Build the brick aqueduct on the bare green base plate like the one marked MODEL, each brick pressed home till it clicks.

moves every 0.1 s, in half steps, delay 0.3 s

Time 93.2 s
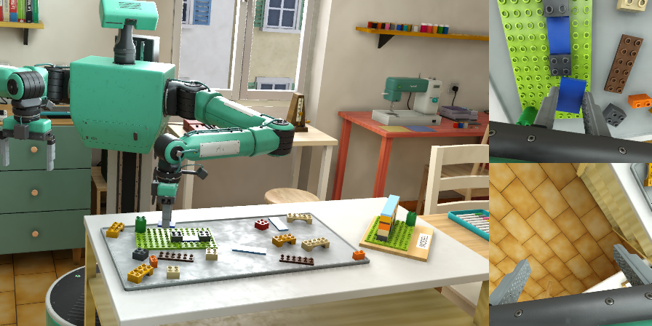C517 R367630624500600500600500491110e293582681 L458667632501600500507500400031e533610685

L499520502500498500500
hold
hold
hold
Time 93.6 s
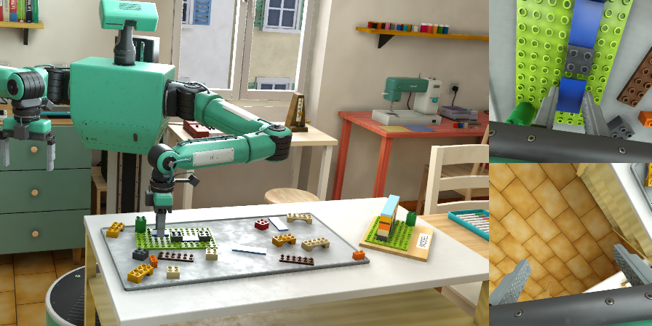C517 R367630624500600500600500491110e293582681 L456675633501600500522500402031e533613685

L506502502
L510506503500502500500
L509508504
L503506502
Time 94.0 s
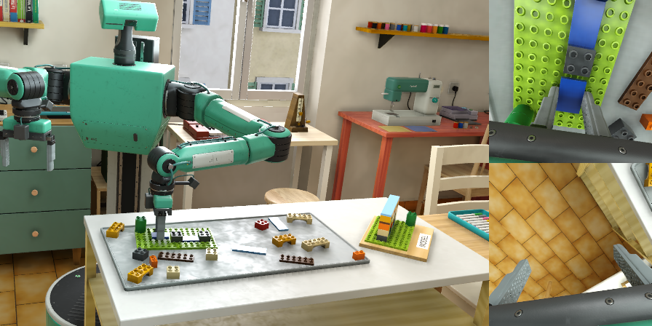C517 R367630624500600500600500491110e293582681 L456675633501600500522500402031e533613685

L499504502
hold
L499500502
hold
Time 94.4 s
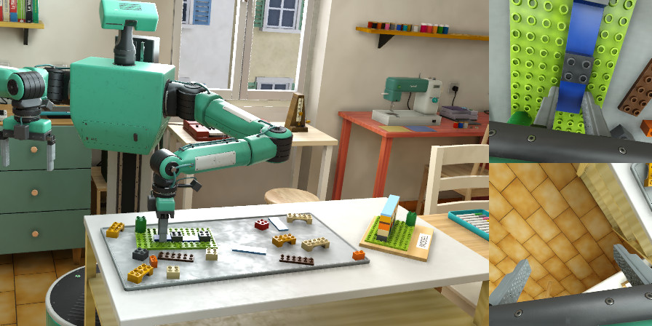C517 R367630624500600500600500491110e293582681 L457677633501600500521500402031e534614686

hold
L499500502500500500510
L499500502500500500507
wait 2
L499494502
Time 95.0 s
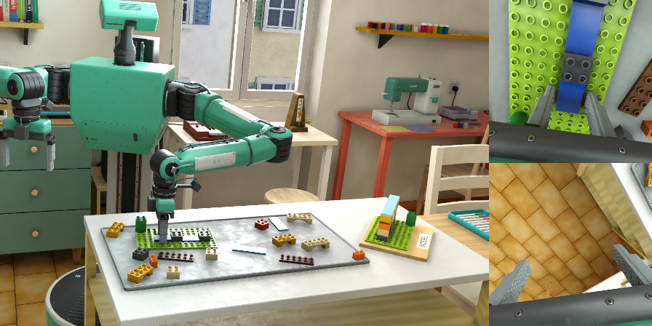C517 R367630624500600500600500491110e293582681 L458677633501600500521500402041e533614686

L499486504
L500482503
L500486503
L499492502
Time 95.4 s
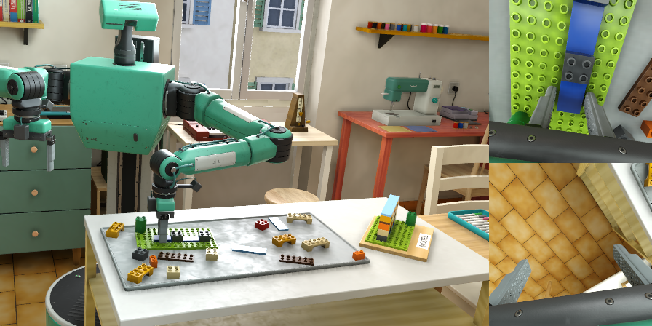C517 R367630624500600500600500491110e293582681 L457676633501600500521500402038e534614686

hold
hold
L499498502500498500472
hold
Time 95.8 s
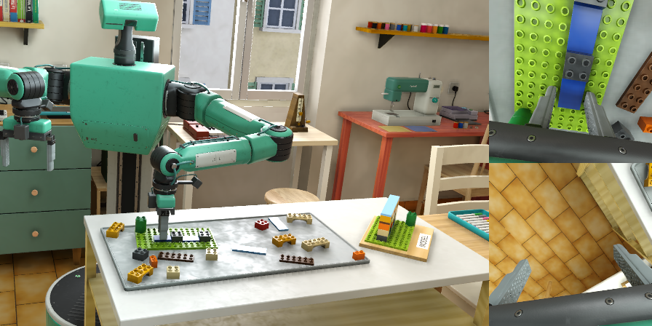C517 R367630624500600500600500491110e293582681 L458674633501600500521500402038e534613686

L499500502500500500500
hold
hold
L499504502
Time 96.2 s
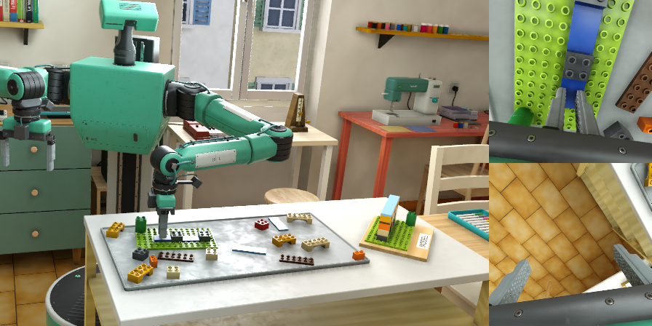C517 R367630624500600500600500491110e293582681 L458674633501600500522500402010e534613686

L500512503
L500518503
L500522503
L500528503
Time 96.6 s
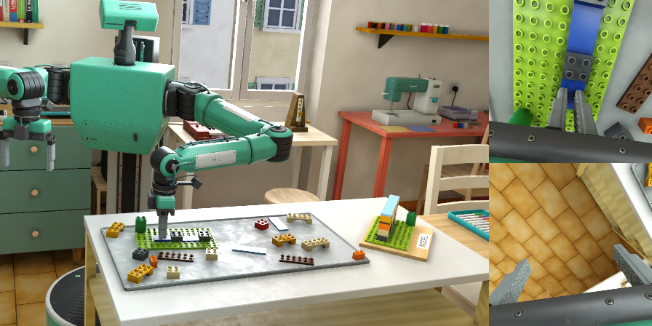C517 R367630624500600500600500491110e293582681 L458676633501600500522500402010e534614686

L500528503
hold
L500528503
hold
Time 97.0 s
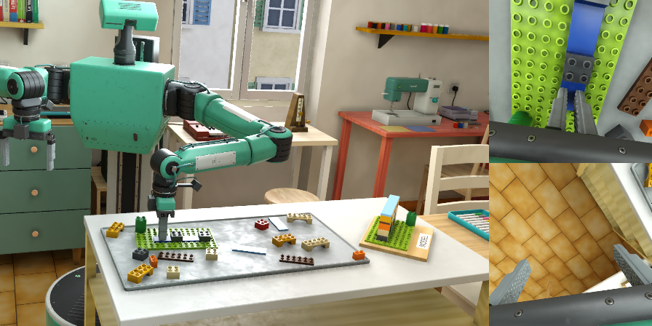C517 R367630624500600500600500491110e293582681 L458676633501600499522499402010e534614686

hold
L500508503
L497490500500502500500e496490495
L493478490500514500500
L486470475500526500536
L479474460500532500500
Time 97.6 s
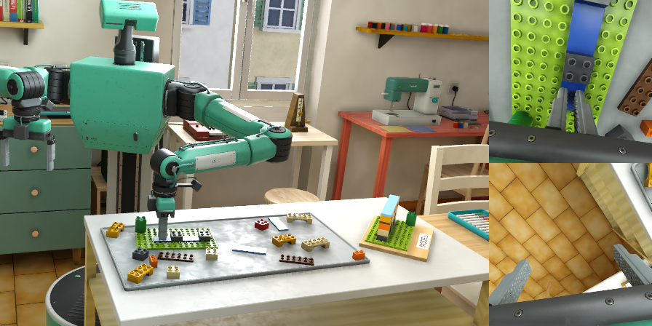C517 R367630624500600500600500491110e294583681 L458676633501600500522500402010e533614686

L476482448500532500500
L477488444500532500500
L475490442498532499500
L474490444497532500500
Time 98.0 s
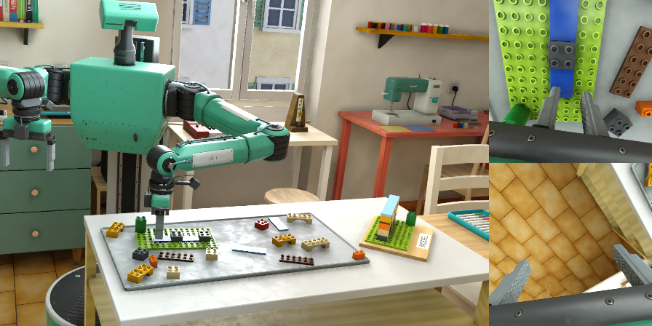C517 R367630624500600500600500490110e293582681 L454672626501600501504501400046e528612680

L474492447497532500500
L480494453500532500500e458494472
L483494463500530500500e463492476
L490496480498520499500
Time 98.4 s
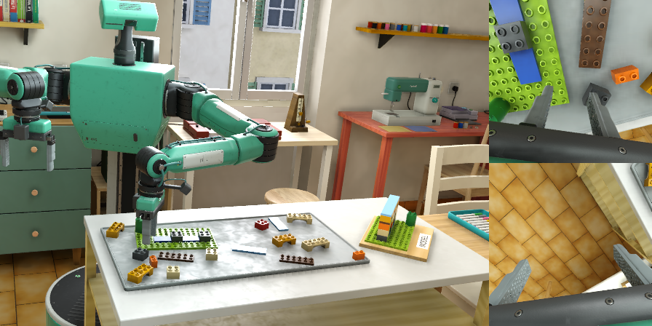C517 R367630624500600500600500491110e293582681 L449670614501600500480501402046e519611674

L496498495
hold
hold
L502520501499498502500
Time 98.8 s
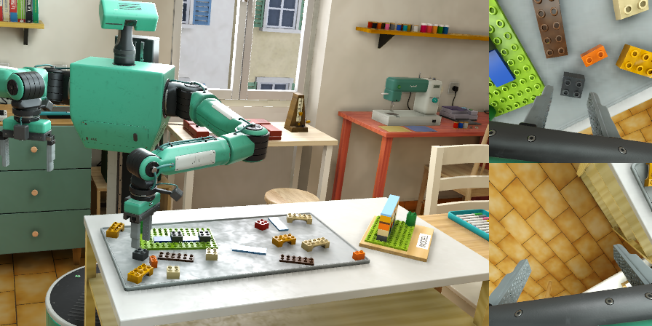C517 R367630624500600500600500491110e293582681 L446670607501600500463501407046e514610671

L500540500
L502544501500498500500
L500528500
L500514503
